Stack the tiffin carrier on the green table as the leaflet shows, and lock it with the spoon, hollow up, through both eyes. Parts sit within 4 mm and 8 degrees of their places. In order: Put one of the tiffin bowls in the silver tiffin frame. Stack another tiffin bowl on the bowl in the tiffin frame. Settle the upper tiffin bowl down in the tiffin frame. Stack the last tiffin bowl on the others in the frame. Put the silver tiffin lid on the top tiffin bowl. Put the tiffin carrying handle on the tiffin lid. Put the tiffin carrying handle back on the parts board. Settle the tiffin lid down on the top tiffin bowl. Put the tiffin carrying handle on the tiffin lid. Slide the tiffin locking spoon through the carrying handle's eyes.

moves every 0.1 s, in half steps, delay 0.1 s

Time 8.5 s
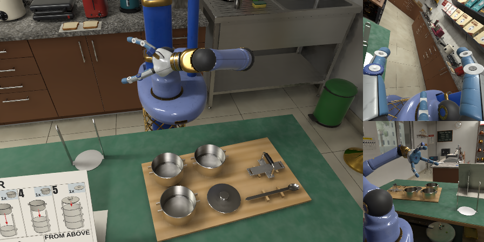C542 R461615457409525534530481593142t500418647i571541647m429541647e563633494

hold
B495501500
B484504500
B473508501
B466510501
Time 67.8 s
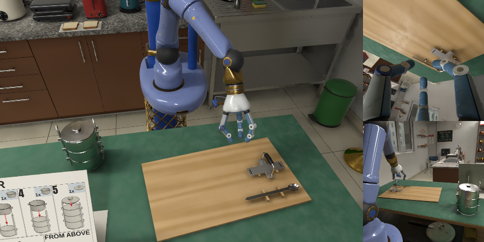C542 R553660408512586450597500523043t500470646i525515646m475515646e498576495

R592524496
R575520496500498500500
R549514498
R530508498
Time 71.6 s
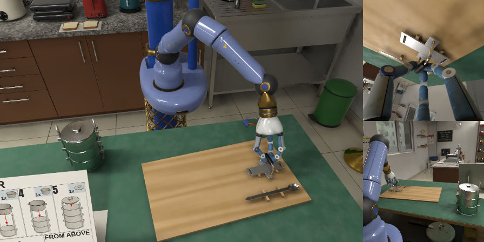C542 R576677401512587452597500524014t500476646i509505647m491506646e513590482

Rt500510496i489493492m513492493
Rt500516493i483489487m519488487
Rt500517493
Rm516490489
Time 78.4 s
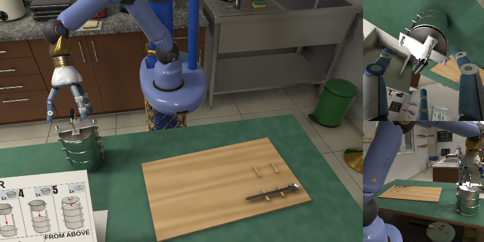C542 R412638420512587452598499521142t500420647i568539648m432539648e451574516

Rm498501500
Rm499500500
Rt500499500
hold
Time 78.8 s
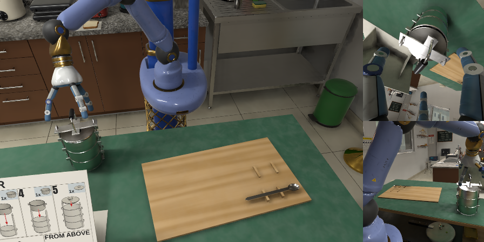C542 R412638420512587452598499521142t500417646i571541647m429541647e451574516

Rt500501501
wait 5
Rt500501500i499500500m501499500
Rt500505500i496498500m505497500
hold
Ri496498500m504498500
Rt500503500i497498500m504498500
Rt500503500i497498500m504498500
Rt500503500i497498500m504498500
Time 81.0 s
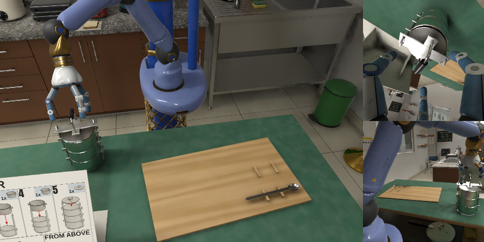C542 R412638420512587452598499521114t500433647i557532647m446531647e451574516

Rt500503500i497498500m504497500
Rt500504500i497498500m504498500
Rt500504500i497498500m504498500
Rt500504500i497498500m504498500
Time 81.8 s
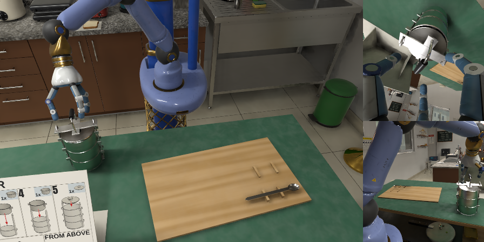C542 R412638420512587452598499521096t500441647i550528647m455526647e451574516

Rt500504500i496498500m504497500
Rt500504500i496498500m504498500
Ri496498500m504498500
Rt500503500i496498500m504498500
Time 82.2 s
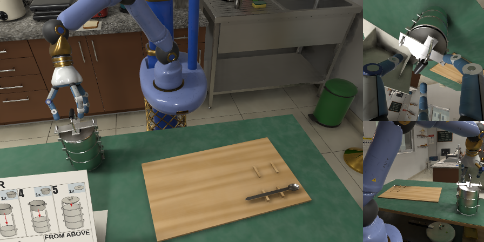C542 R412638420512587452598499521086t500446647i545526647m459523647e451574516

Rt500503500i496498500m504498500
Rt500504500i496498500m504498500
Rt500504500i496498500m505498500
Rt500505500i496498500m504497500
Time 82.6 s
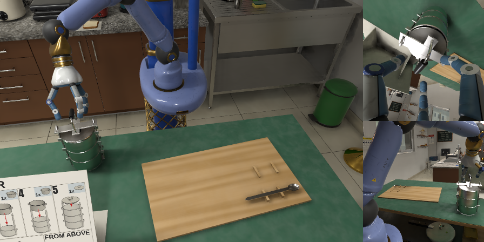C542 R412638420512587452598499521076t500450647i541523647m464521647e451574516

Rt500505500i496497500m504497500
Rt500505500i495497500m505497500
Rt500505500i495497500
Rt500506500i495497500m505498500
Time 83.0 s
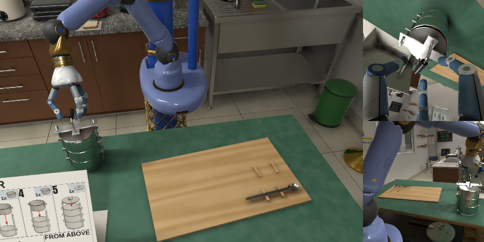C542 R412638420512587452598499521064t500456647i536520647m469518647e451574516

Rt500506500i495497500m505497500
Rt500506500i495497500m505497500
Rt500506500i495497500m505497500
Rt500507500i495497500m505497500
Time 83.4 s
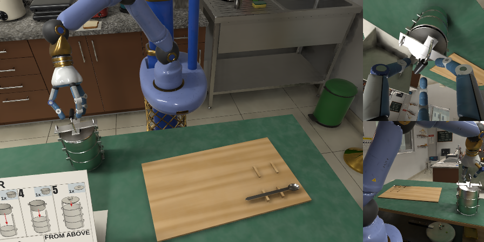C542 R412638420512587452598499521051t500464647i530517647m475515647e451574516

Rt500507500i495497500m505497500
Rt500507500i495497500m505497500
Rt500507500i495497500m505497500
Rt500507500i495497500m505497500
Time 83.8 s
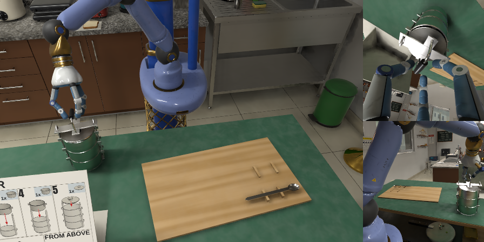C542 R412638420512587452598499521037t500472647i524514647m480511647e451574516

Rt500507500i495497500m505497500
Rt500507500i495497500m505497500
Rt500507499i495497499m505497499
Rt500507499i494497499m505497499
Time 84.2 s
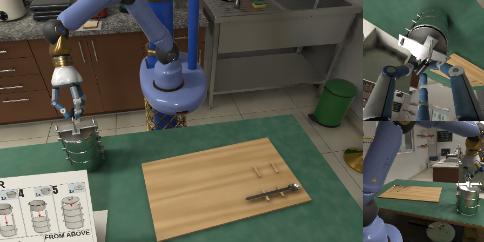C542 R412638420512587452598499521023t500480647i519511647m486508647e451574516

Rt500501499m501499499
Ri496498500m500499500
Ri496498500
hold
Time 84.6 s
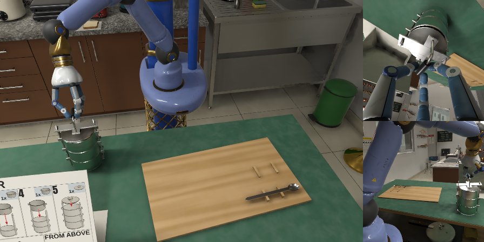C542 R412638420512587452598499521019t500480647i514508646m486509647e451574516

Ri496498500
Ri496498500
Ri496497500
Rt500502499i499499499m502498499
Rt500509497i492495495m510494495
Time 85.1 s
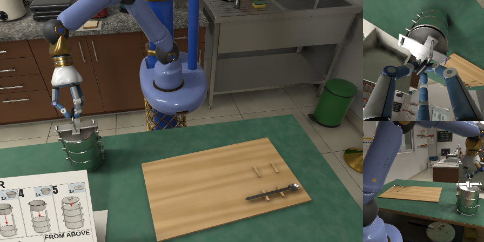C542 R412638420512587452598499521017t500479647i510506647m486508647e451574516

Rt500515493i485491489m517490489
Rt500518491i482489487m519488487
Rm512489491
Rt500517491i486489490m509489493
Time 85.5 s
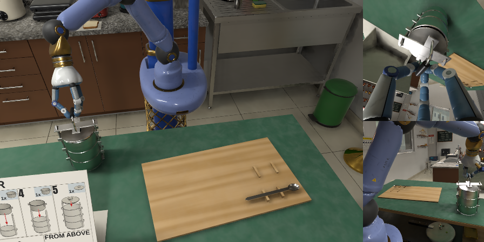C542 R412638419512587452598499521008t500482646i506505644m494506643e450574516

Ri487489491m509489494
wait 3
Ri488488490m508488493
hold
hold
Ri488487490m507487494
hold
hold
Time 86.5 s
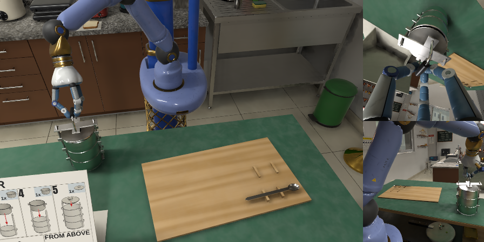C542 R412638419512587452598499521007t500481646i506504644m494505644e450574516

hold
Ri489488490m506488494
hold
hold
Rt500519491i490487491m505487495
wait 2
R500484500
R500468500m504487495
R500460500502500499500
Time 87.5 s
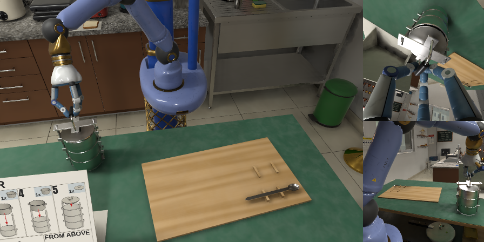C542 R412634419512587452598499521007t500480647i506503644m493505644e451574516

R505458496506500499500
R526458485510500498500t501520490i491488492m503488495
R554462473512500497500
R580480468508500499500
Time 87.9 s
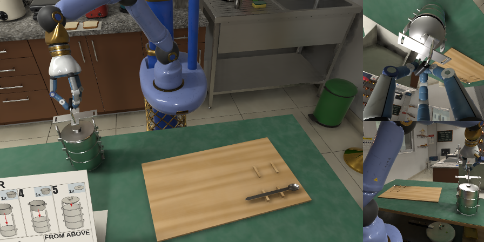C542 R418626416513590457598496521007t500480647i506503644m493504644e452574512

R597500467
R602510469i492487492
R602516469
R598526469
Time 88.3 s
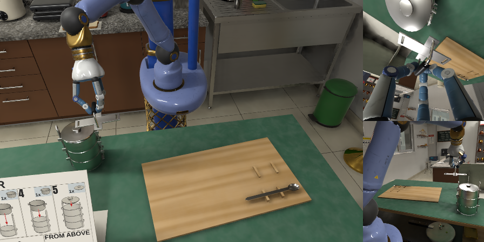C542 R440627409513590458598496521007t500480647i506503644m493504644e461571511

R594536471
R589550473t501520489i493487492m502489496
R581562476500500500500
R573572478
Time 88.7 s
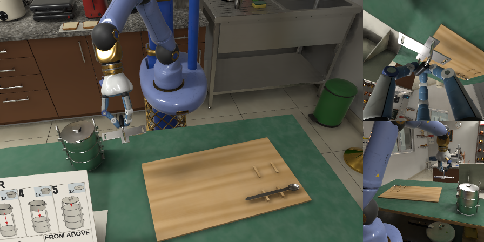C542 R459638403513590459598496521007t500480647i506503644m493504644e465571508

R568578480
R564582481
R561582480
R563584480500500500500
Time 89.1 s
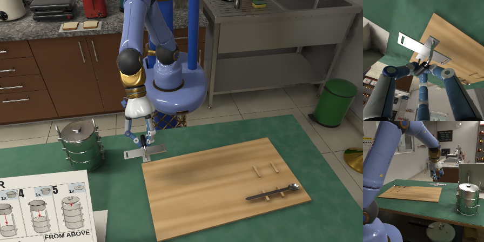C542 R474656398513590459598496521007t500480646i506503644m493504644e467574501

R564582481
R556576483
R548564486
R535546490
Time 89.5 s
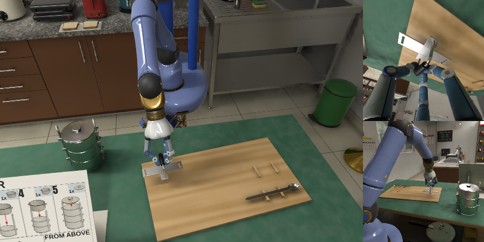C542 R486673393513590459598495521007t500480646i506503644m493504644e470579491

R522528495
R508512499
R502504499
hold
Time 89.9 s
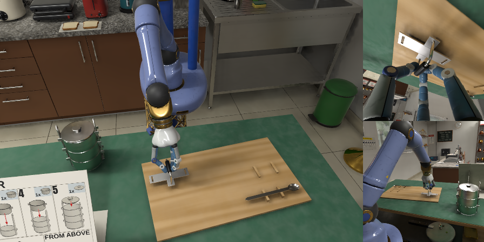C542 R489677393513590459598496521007t500480646i506503644m493504644e471580489

hold
R499504503497498499500
R500512504494494501500
R500514504494494501500
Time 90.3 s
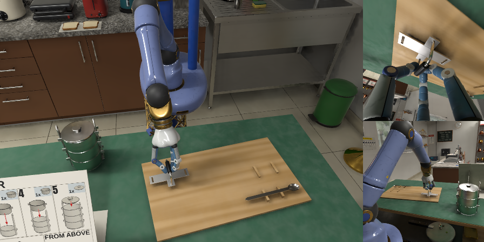C542 R489678393514589457597496523007t500480646i506503644m493504644e470580489

R500512504496496500500
R499506503496498500500
hold
hold
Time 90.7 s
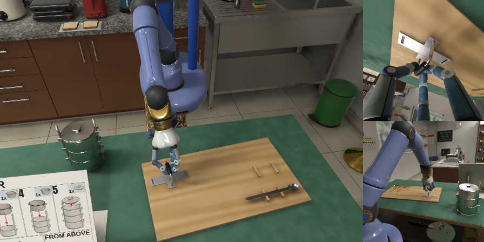C542 R489680393515588454597497525007t500480646i506503644m493504644e470580489

hold
R500500500t500516492i495490495m502492497
Rt500506498i498497499m501497500
Rt500499500i501500500m499500500
Rt500499500i501500500m499500500
Rt500498499i502501499m498501499
Rm497501500
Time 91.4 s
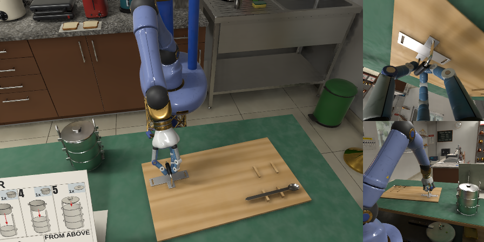C542 R489680393515588454597497525011t500478647i507504645m492505644e470581489

Rt500495499i507504500m492504500
Rt500489500i518510502m486508502
Rt500485500i519511502m483509502
Rt500492500i515509502m487508502
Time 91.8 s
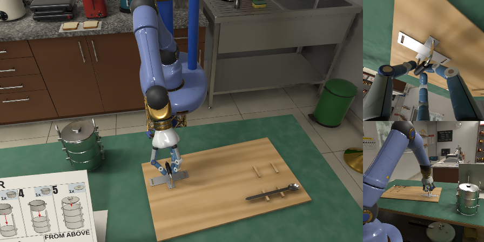C542 R489680393515588454597497525031t500470646i517510645m482510645e470581489

Rt500499500
Rt500503500
Ri502501500m498501500
hold
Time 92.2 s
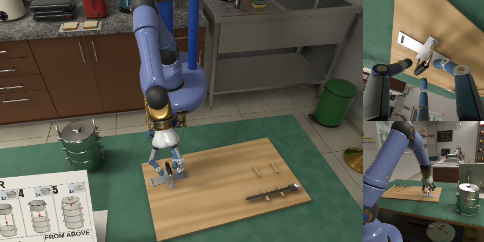C542 R489680393515588454597497525050t500466646i528516647m472516646e470581489

hold
R500474500
R498446501
R491428504502502499500
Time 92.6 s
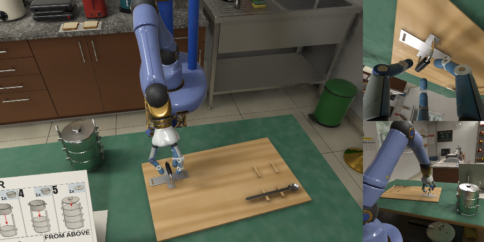C542 R489674393515588454597497525051t500467646i529517647m472517646e470579492

R477422508501506497500
R452428516501512493500
R430440524502518490500
R418446526502522488500
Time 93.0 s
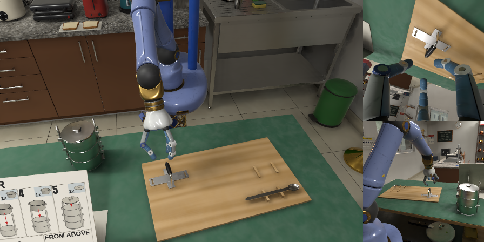C542 R479659397514587454598492516051t500467646i529517647m472517646e468574501

R416448527503522488500
R416446527503522488500
R416448527503522488500
R414452528502522490500
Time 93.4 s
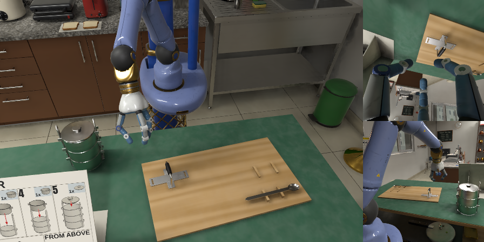C542 R461647403514587453599483499051t500467646i529517647m472517646e465570510

R414456528502520490500
R414462528502516490500
R413470526501514493500
R414480528502512495500
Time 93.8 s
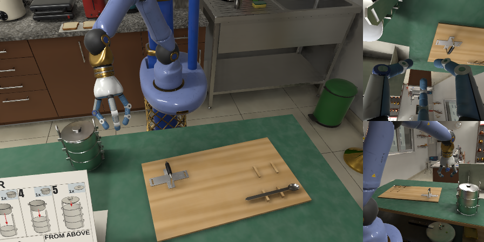C542 R442639410514586452596476485051t500467646i529517647m472517646e462570514

R414488528501508497500
R416494527501504497500
R418500526
R420504526
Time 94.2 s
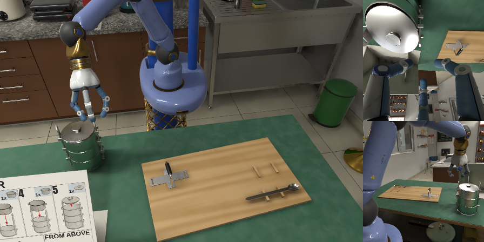C542 R423637416514587452595475482051t500467646i529517647m472517646e456572515

R424504526e461514506
R441502521
R458502514
R478502505
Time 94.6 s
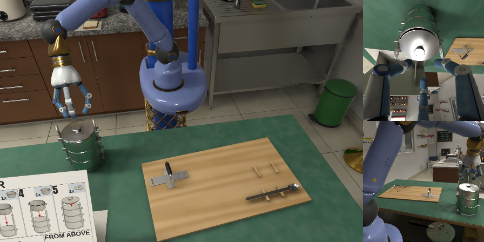C542 R410638421514587452595475482051t500467646i529517647m472517646e449574516

hold
hold
hold
R504516490495502498500t500501500i498499500m501499500
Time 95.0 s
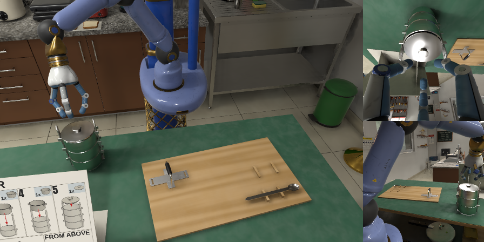C542 R409638421514587452595475481051t500467646i529517647m472517646e449575516

R507534480490502498500t500506499i491495498m508495498
R506544478490500498500t500501500i498499500m502499500
R506544482492500497500t500508498i491495497m509495497
R502538490t500499501i503502501m497502501
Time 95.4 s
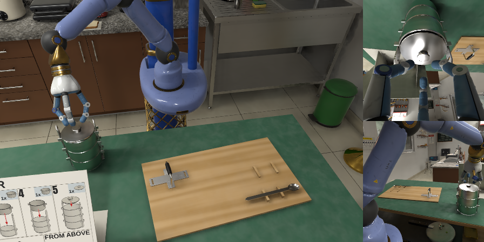C542 R410647416515583447594471483041t500470646i524514646m476514645e446576515

R501528497
R500516500
Rm498501501
hold
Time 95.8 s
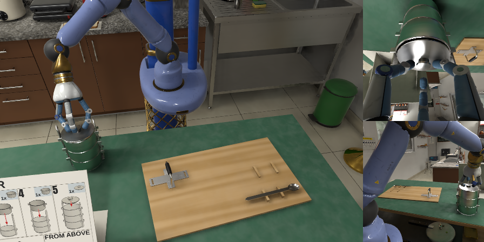C542 R410650416515583446594472483044t500471646i526515646m473515647e445577515

Rt500497501
Rt500501501i498498500m502499500
Rt500507501i493496500m507496500
Rt500511500i490494500m510494500
R502502499t500507500i491494500m510494500
Rt500502498i495497497m504498497
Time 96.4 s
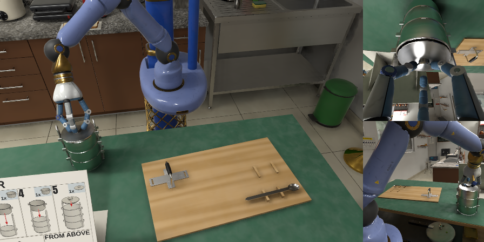C542 R410650416515583446594472483030t500478647i521513648m481511647e445577515

Rt500506496i490492494m507496495
Rt500511494i486490491m510494493
hold
Rt500508497i491491495m503498499
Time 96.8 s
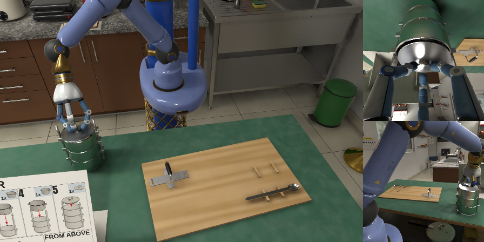C542 R411651416515583446594471483021t500479645i518514645m491505641e445577515

Rt500504499i497493498m495503503
Ri497492498
R500498500t500505499
R500492500
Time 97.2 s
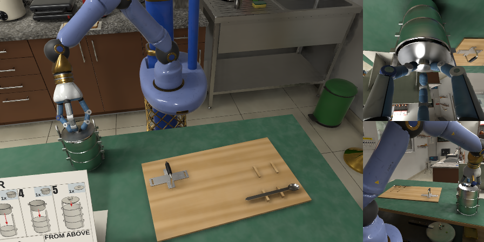C542 R411651416515583446594471483025t500478646i520513646m487508643e445577515

R498486501503500503500
R497488503509500505500
R499492503510500504500
R498496501507500501500t500507497i494493497m501500500
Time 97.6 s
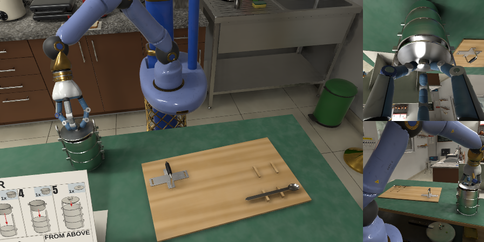C542 R410648417513586450595475481026t500478647i520512646m486508644e446577513

Rt500508497i492492496m502499499
Rt500509496i491491495m504498498
Rt500510496i489490495m505497498
R501498502501500502500t500512495i487488493m506496497
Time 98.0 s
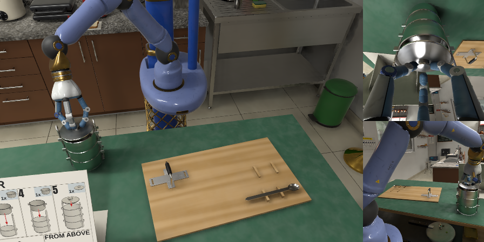C542 R410648417513586451595475481023t500478646i519513646m489506642e446577513

R502500504502500504500t500512495i486487493m505497497
R500504504501500506500i488487493
R499506503t500512495
R501508502
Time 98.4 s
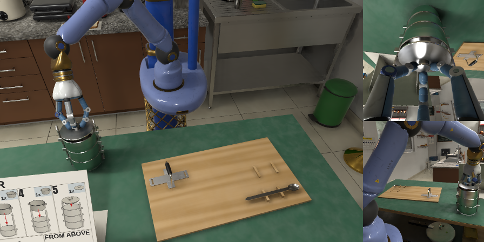C542 R410649417510587452596478481018t500479646i518513646m494504639e447576513

R501510502
R500510500
Ri489485493
hold
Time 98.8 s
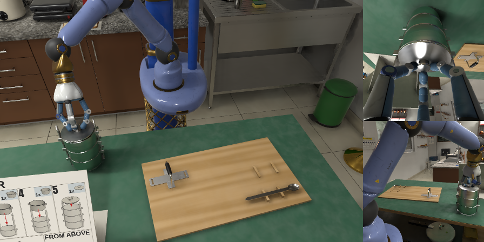C542 R410651417510587452596478481018t500479646i518513646m494504639e447576513

hold
R500500500t500506498i494493497
Rt500501500i499500500
Rt500499500i501501500m499501500
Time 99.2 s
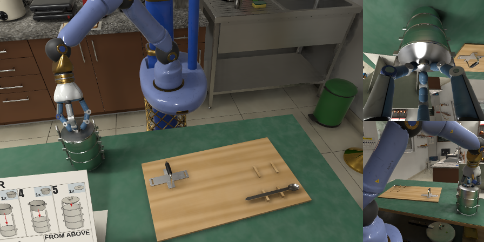C542 R410651417510587452596478481019t500478646i519514646m494504639e447577513

Rt500498499m498501500
Rt500498499i501500499m497502500
Rt500497500i502501500m497502501
Rt500492500i508503499m487507504
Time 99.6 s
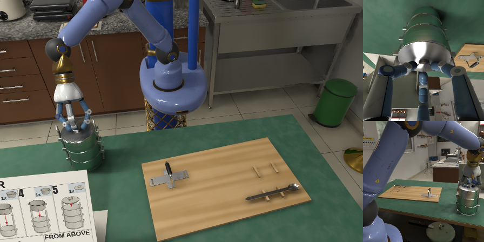C542 R410651417510587452596478481024t500476646i521515646m491505639e447576513

Rt500488501i513505500m481511506
Rt500488500i510503500m481511505
Rt500490501i507502501m486508504
Rt500492501i506501501
